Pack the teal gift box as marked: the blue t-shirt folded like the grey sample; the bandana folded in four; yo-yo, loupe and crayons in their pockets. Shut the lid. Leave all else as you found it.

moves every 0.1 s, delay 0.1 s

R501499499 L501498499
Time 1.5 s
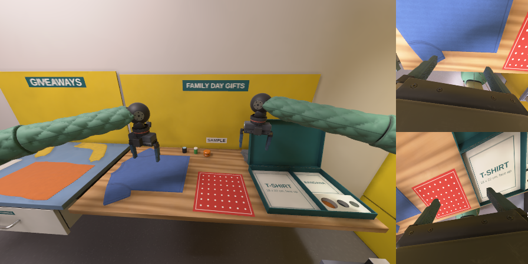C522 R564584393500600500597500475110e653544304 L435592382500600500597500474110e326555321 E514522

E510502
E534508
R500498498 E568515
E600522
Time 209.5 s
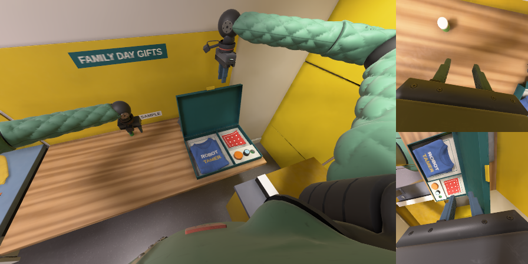C548 R525584406500600500469500595030e639535351 L398657387494597522597501525052e321572281 E482548

L472505517502496500500
L477507516501497500500e506504509
L480509515
L483512514
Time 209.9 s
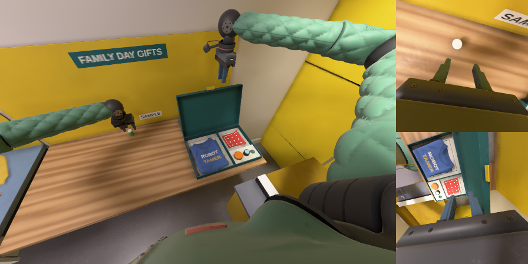C548 R526584406500600500469500595030e639535350 L385660394493597523595500531052e321573280 E482548

L485514513
L488512510
L492508506
L496503502
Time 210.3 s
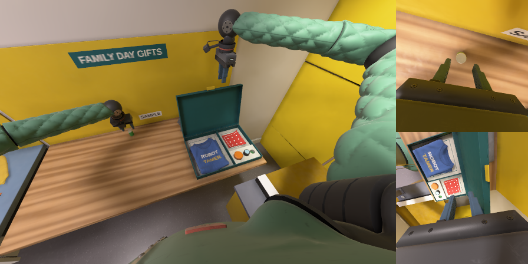C548 R525584406500600500469500595030e639535350 L379666400493597523595500531052e322575282 E482548

hold
hold
hold
hold
L500499500
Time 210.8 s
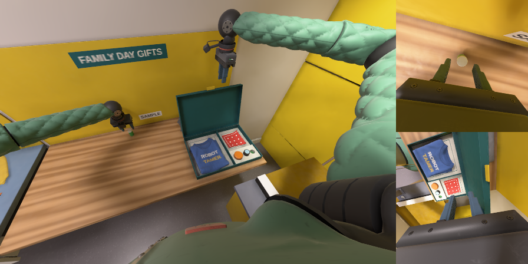C548 R526584406500600500469500595030e639535350 L378667401493597523595500532052e323576282 E482548

hold
hold
hold
L499501499500500500497
L499505500500500500495
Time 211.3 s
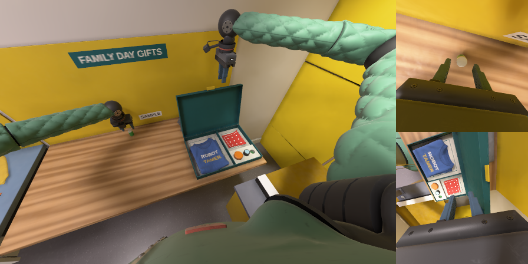C548 R526584406500600500469500595030e639535350 L379667401493597523595500532052e323576282 E482548

L500510500
L499513501
L499514501e508507510
L499513501500500500495
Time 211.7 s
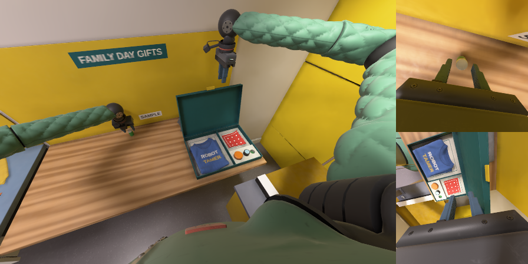C548 R525584406500600500469500595030e639535350 L378672402493597523595500532047e324578283 E482548

L499510501
L499508500
hold
hold
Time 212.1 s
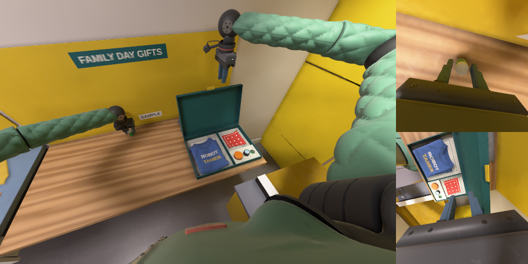C548 R526584406500600500469500595030e639535350 L378677403492597523595500532042e325580285 E482548

hold
L500498499500500500493
hold
hold
L499499499500500500493
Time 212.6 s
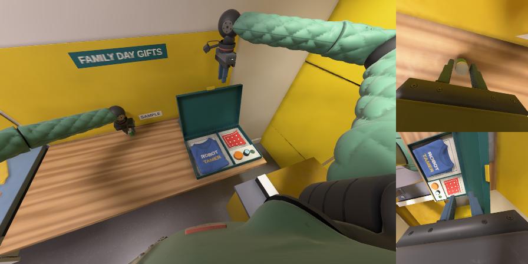C548 R526584406500600500469500595030e639535350 L378677403492597523595500532035e325580285 E482548

hold
L500499498500500500493
L500499498
hold
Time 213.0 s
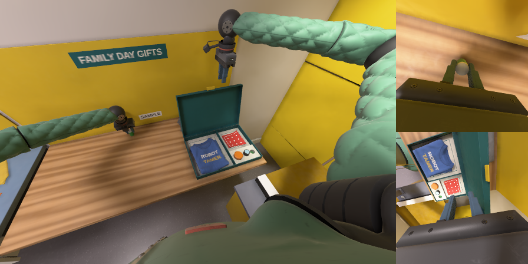C548 R526584406500600500469500595030e639535350 L378677403492597522595500532027e325580285 E482548

hold
hold
hold
L499499499
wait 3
L499494498
L499489498
L500483497
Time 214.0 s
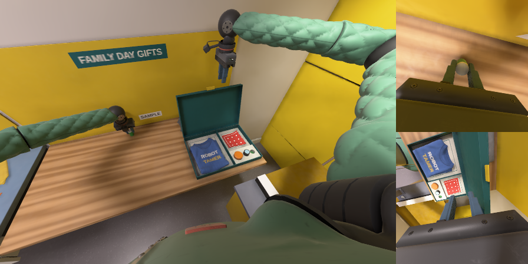C548 R525584406500600500469500595030e639535350 L378676403492597522595500532027e325580285 E482548

L501479496
L503478494
L507479491
L512479487e499491501
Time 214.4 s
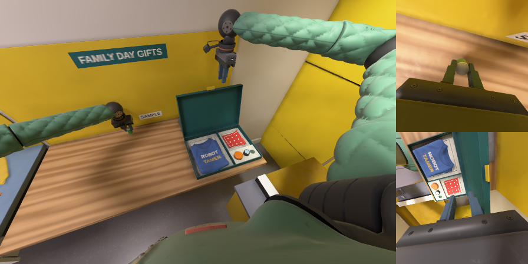C548 R526584406500600500469500595030e639535350 L379669402492597523595500532027e323577283 E482548

L517478483
L520480481
L521484480
L523488481500502500500
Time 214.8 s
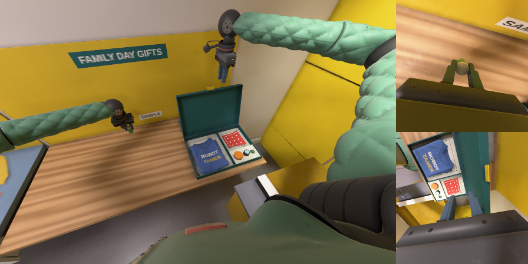C548 R526584406500600500469500595030e639535350 L386660395492597523595500532027e321573281 E482548

L528491480500504500500
L532493480500506500500e504500507
L536493479500507500500e506500510
L541494478500508500500e508500513
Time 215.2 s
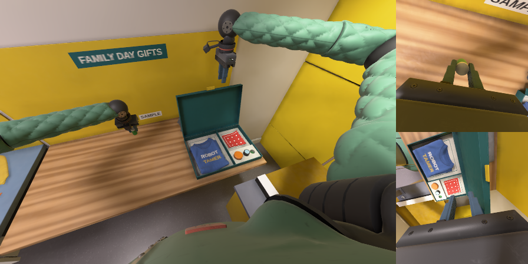C548 R525584406500600500469500595030e639535350 L397657388493597523596500527027e321572281 E482548

L543495477500508499500
L546495477500508499500
L548495478500509500500
L548496479500509500500e516503523
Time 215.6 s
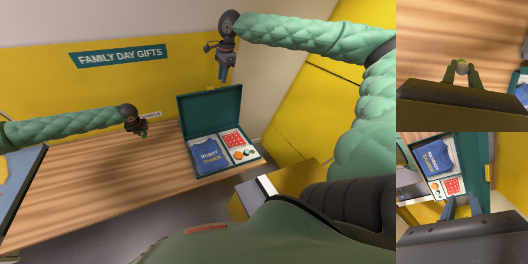C548 R525584406500600500469500595030e639535350 L415655378496597524599500515027e323572285 E482548

L549496479499509500500
L548497480499509500500
L546498482500509499500
L544499483500509499500
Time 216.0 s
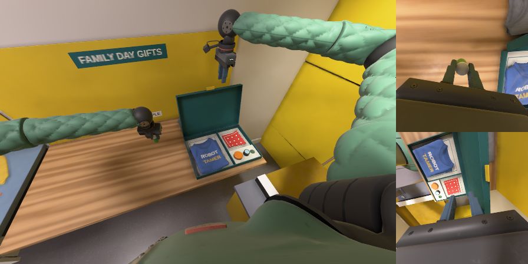C548 R525584406500600500469500595030e639535350 L436653370499597524600501502027e330573294 E482548

L543499483500509500500e524505526
L544498484500509500500e525503527
L545498484500509500500e527505527
L547499484500510499500e528508526
